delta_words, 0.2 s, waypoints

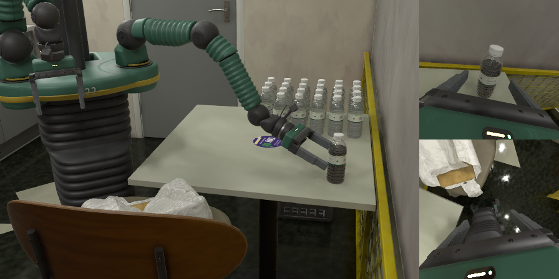R -450 427 1298, 0 100 0, -93 0 -37, 110. L 346 619 1301, 79 38 -48, -52 0 -85, 110. Base. Camera 1448, -1 39 92, 100 4 0

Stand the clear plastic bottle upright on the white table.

R right 0 tipaway 0 L left 35 up 23 away 21 tipaway 0
